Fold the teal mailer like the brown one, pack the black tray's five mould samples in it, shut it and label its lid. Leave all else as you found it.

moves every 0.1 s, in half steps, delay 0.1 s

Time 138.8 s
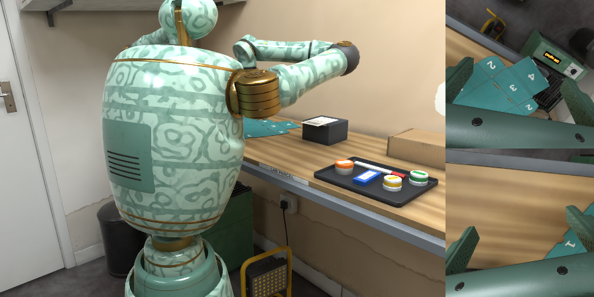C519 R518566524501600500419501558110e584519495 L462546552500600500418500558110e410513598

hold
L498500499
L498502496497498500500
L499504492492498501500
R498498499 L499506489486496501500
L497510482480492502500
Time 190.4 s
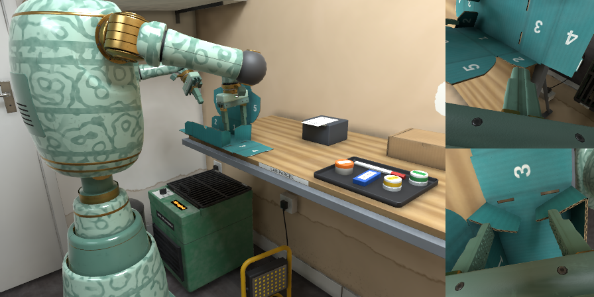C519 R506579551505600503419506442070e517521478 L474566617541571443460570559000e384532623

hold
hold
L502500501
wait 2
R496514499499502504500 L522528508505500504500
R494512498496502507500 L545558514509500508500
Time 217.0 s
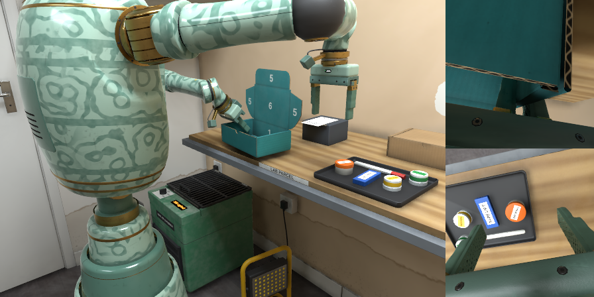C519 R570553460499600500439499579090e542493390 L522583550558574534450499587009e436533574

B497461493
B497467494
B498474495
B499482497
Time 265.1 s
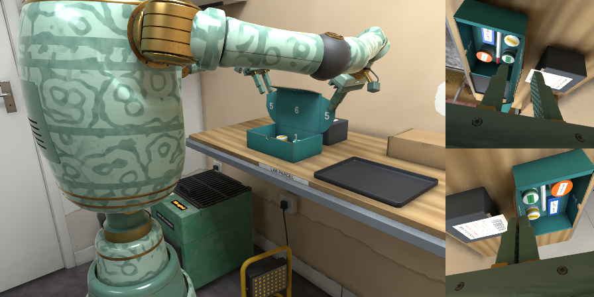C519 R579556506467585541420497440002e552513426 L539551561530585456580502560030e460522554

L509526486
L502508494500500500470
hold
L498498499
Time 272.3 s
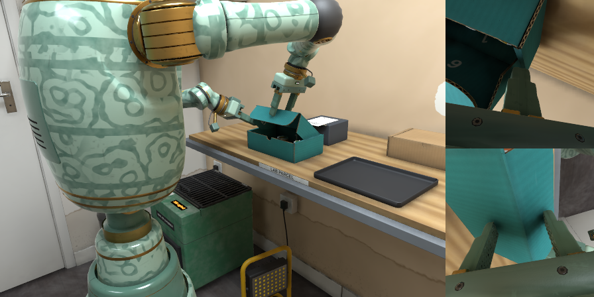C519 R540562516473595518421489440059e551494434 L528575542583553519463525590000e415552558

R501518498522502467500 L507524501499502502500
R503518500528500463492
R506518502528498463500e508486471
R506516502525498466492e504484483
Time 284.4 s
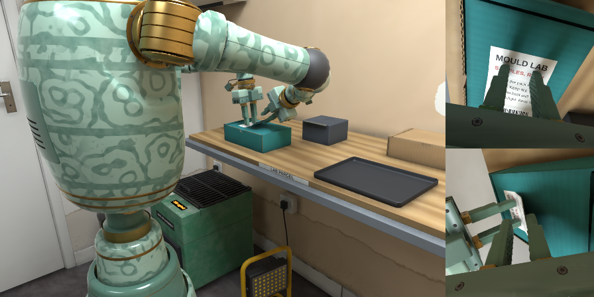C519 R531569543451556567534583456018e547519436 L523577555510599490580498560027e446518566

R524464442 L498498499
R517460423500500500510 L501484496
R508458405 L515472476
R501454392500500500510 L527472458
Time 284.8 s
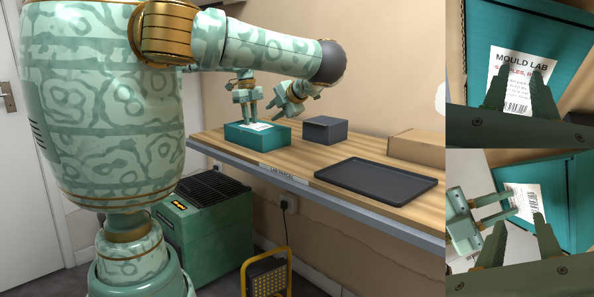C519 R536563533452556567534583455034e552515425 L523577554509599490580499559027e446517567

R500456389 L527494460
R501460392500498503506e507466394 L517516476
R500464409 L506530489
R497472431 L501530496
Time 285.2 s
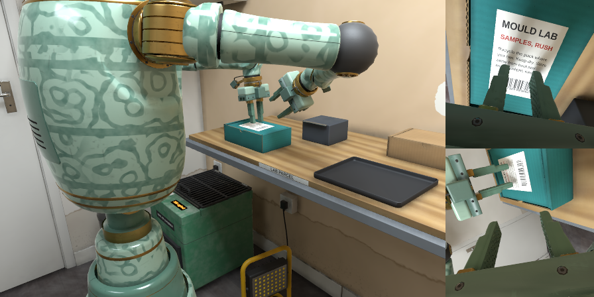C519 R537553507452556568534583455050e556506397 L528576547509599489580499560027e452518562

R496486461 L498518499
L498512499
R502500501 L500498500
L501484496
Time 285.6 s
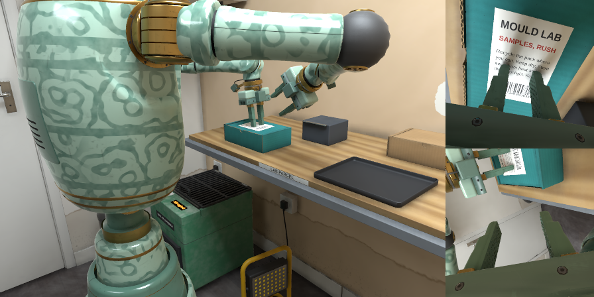C519 R536551500452556568534583456050e555505392 L528577547510599490580498559027e452518562

L516472477
L529472459
L526494462
L516518474
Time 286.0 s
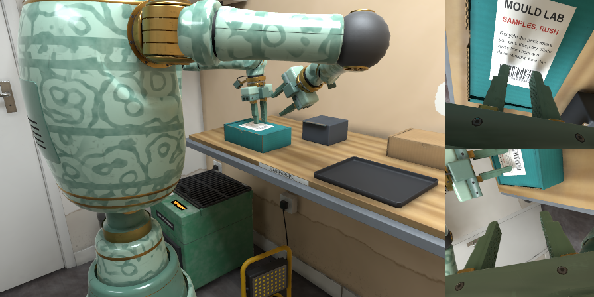C519 R537550500451556567534583456050e555505392 L533573541509599489580499559027e457516559

L506530489
L501530496
L500518500
hold
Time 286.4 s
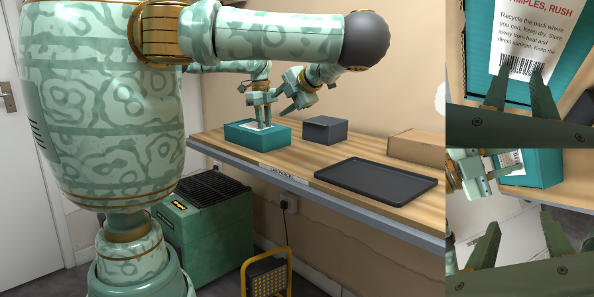C519 R536550501451556567534583456050e555505392 L534577539509599489580499559026e458518557

hold
hold
hold
R504500501
hold
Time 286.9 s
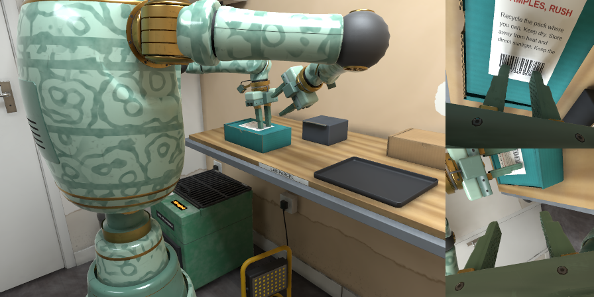C519 R536550500451556567534583456050e555505392 L534577539510599490580498560026e458518557

hold
R502500501
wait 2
L496482502499500502504
L491452508499500502511
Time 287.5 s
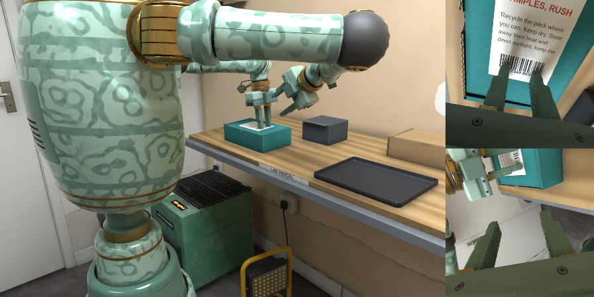C519 R537550500451556567534583456050e555505392 L534577539509599490580498560028e458518557

L471422523
L445416532498500499506
L424426546
L410442553499500502507
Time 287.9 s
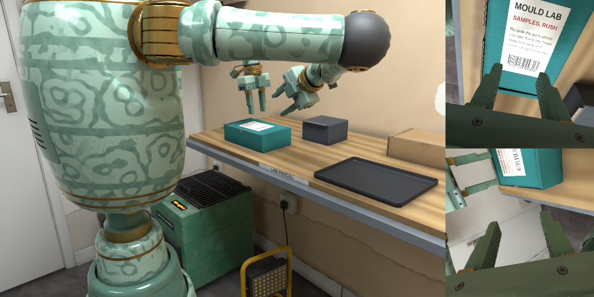C519 R537550501451556567534583456050e555505392 L526562544510599490580498560043e452511564

L404450554
L404452554499502502506
L403452555
L404454554500500503504
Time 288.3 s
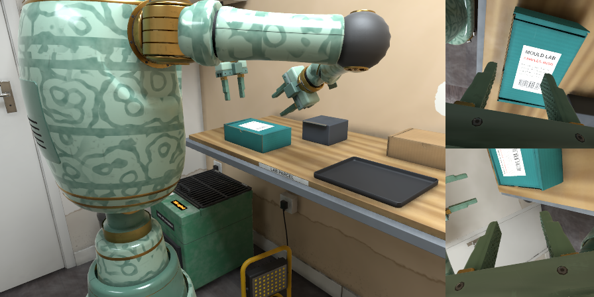C519 R537551501451556567534583456050e555505392 L504551557510599489581498559056e428504577

L419460545
L439468533
L465482518
hold
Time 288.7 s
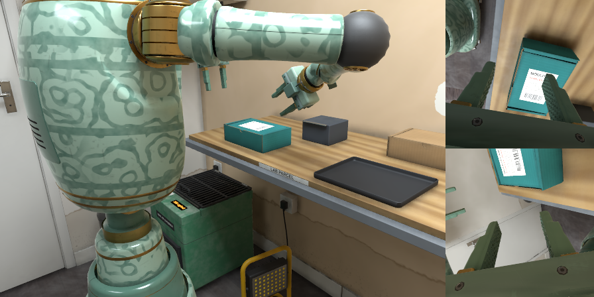C519 R537551501451556567534583456050e555505392 L491544564509599490580499559060e417501580

L497500500
hold
hold
hold
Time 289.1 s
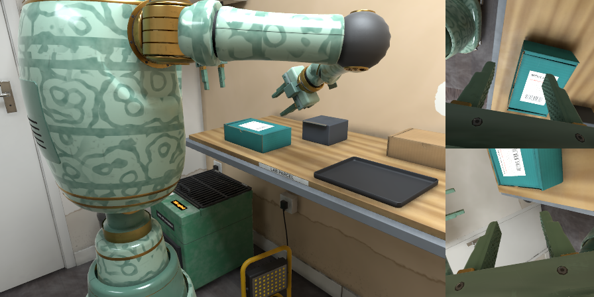C519 R537551501451556567534583456050e555505392 L491544564509599489580499559060e415500580

L498498499
hold
hold
hold
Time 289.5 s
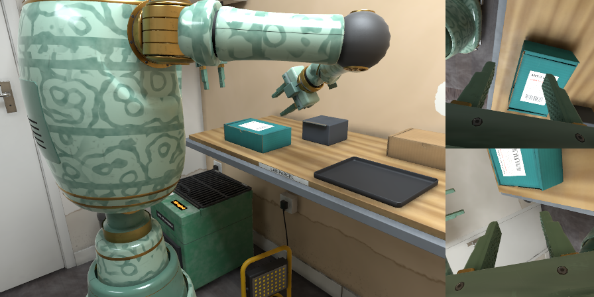C519 R537551501451556567534583456050e555505392 L491544564509599489580499559060e415500580

hold
hold
hold
hold
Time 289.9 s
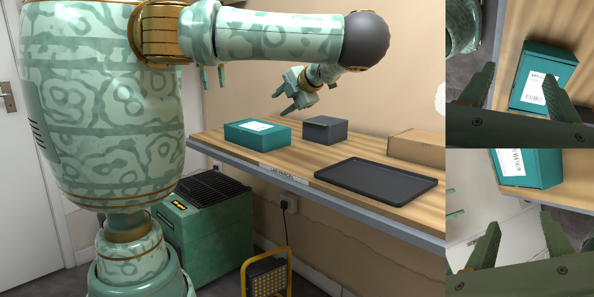C519 R537551501451556567534583456050e555505392 L491544564509599489580499559060e415500580

done
